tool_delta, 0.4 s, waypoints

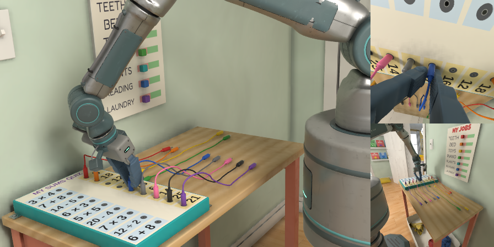R -159 479 1129, 31 89 34, -75 1 67, 11. Base. Camera 535, -2 29 96, 100 5 0

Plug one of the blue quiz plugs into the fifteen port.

R501501502500501501515 B500500500
